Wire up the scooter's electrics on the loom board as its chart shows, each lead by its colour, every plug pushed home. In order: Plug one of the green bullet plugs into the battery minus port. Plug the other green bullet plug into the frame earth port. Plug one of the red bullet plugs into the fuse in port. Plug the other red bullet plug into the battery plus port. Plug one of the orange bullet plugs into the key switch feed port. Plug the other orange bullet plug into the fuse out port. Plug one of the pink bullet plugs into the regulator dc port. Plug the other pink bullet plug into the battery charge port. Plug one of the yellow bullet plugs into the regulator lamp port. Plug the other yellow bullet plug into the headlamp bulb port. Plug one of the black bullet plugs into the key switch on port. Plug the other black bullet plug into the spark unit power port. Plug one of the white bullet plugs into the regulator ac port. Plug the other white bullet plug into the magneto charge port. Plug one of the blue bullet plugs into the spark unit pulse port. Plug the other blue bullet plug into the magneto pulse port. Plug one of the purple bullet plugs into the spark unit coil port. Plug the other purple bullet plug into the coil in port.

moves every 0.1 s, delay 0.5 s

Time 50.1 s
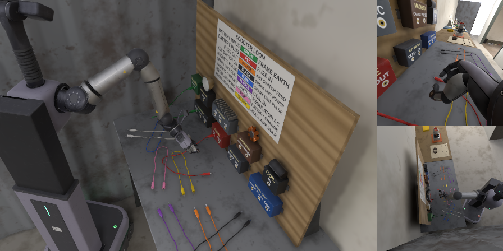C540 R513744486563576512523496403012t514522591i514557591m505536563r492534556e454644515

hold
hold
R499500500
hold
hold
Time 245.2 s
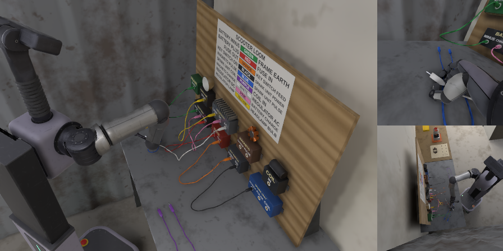C540 R452767532453580537553492584012t515522590i514557591m505536562r492533555e474669466

Rt499502500i500495500
Rt499502500i500495500
Rt499502500i501495500
R499501500t499500500i500498499
Rt500503499i501496498m500500499r500501499
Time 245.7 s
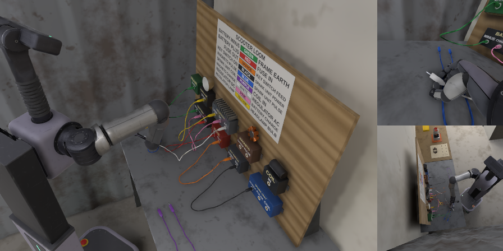C540 R452767532453580537553493584007t515526590i515553591m505536562r492533555e474669466

Rt500506497i501493496m500500497r500500498
R499499500r500500497
R501490498m500500497
R504479495500502500500t499505499m500500497r500500498
R511464486499511500500t500503500i501497499r500500498
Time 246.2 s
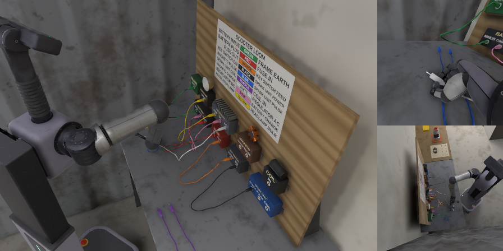C540 R452767532453580537553492584003t516527590i515548592m505536562r492533555e474669466

R518453475499521500500t500502500m500500497r500500498
R527450465499530500500t500503499m500501498r500501498
R533451458498534500500i500496498
R538456454498537500500t500505498i500495498
R540459451498538500500i501495497m500500499r500501499
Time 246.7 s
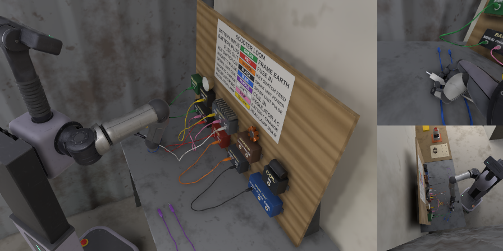C540 R453762531454580538555493583002t515527590i515547591m505536557r492534551e475664464

R542463450498539500500t501506498i501494497r500501498
R543466450498540500500m500501498
R545468450498540501500t501507497i501494497
R546470450498540501500r500501499
R548472451498540501500
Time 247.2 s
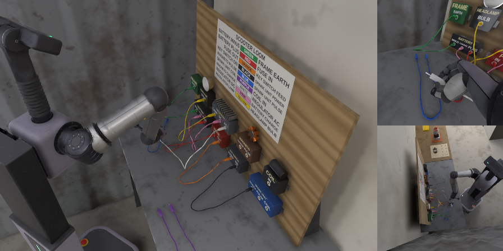C540 R465746519471581551582494557003t514527590i515547592m505537555r492535549e474644455

R549474452499540501500
R550475453499540501500
R551476454499539501500
R552477456499539501500
R553479458499539501500
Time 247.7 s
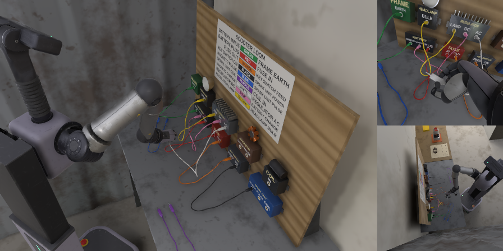C540 R483733500498582557600496509002t514528590i516547592m505538553r492536547e470631443

R553481460499539501500
R554483463500538501500
R555485466500538501500
R556487469500537502500
R558490474500537502500t501505498
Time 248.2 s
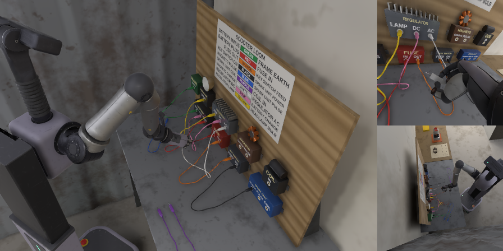C540 R503725482525583550591498459002t514528590i516547592m505538553r492536547e464623438

R560493480501535502500i501495497
R555498489501529501500t501502499i501497498
R547501497501522501500t501503499i501496498m500499501r500499501
R531502500t500504499
R516500501500507500500t500505498i500495497
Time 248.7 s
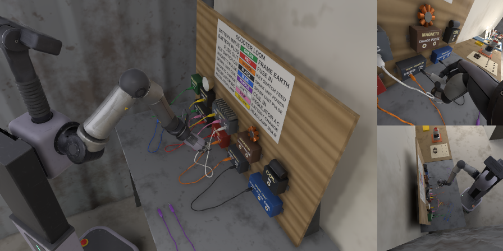C540 R528718467545584530556499417002t514528590i516547592m505538553r492536547e464623440

Rt500506498i500494497
Rt501504499i500496498m500501499r500501499
Rt501503499i501497499m500500501r500500501
hold
Rm500499502r500499502
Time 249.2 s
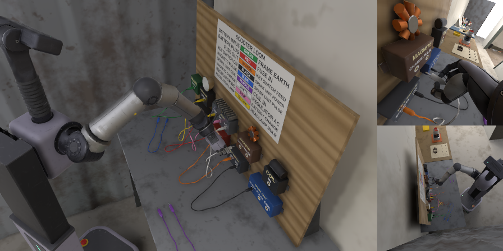C540 R545719464550585517531501405002t514527590i516547591m505537554r492536548e471633443

hold
R499499500500499501500
R502500500497495506500
R505502501495491511500
R507502501495492511500
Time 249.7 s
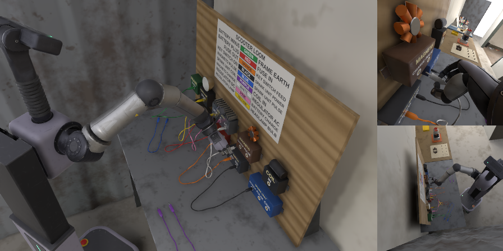C540 R546718464551585516529500404003t514527590i516547592m505537554r492536549e472633444

R508501502
R507500503
R505499503500499501500
R504499502
R503499502
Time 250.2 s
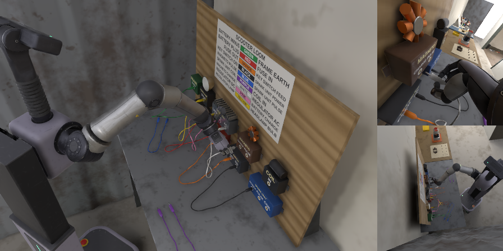C540 R546719464544588516535500406002t515527590i516547592m505537555r492535549e473635442

R504499502501499499500
R504499502
R503499502500499498500
R502499502500499499500i500496498m500500501
R501499502t501504499m500501500
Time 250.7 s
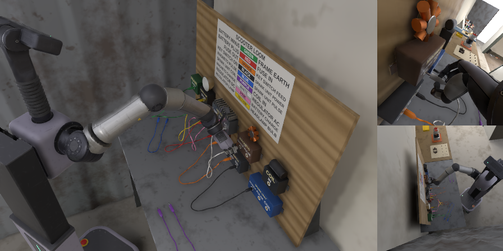C540 R549719465539591516537500407002t515527590i516547592m505537555r492535549e475637442

Rt501505498i500495497m500501499r500501499
Ri501494497m500501498r500501498
Rt501506498
Ri501494497
Rm500500499
